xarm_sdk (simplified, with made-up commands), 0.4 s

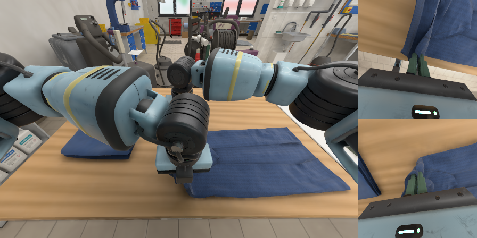R 567 -9 101, 5 1 -100, 3 -100 -1, 4. L 357 -10 103, 5 0 -100, 3 -100 0, 6. Base. Head 0 42. Camera 217 0 436, 74 0 -67, 0 -100 0
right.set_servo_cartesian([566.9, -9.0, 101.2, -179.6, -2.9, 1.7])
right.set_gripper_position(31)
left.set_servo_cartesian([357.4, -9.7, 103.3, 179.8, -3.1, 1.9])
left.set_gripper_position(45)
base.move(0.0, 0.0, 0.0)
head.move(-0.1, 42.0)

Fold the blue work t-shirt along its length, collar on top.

right.set_servo_cartesian([567.9, -37.6, 130.1, -179.6, -4.3, 1.7])
right.set_gripper_position(19)
left.set_servo_cartesian([358.3, -39.5, 132.0, 179.8, -4.1, 2.0])
left.set_gripper_position(24)
base.move(-0.2, -0.1, 0.0)
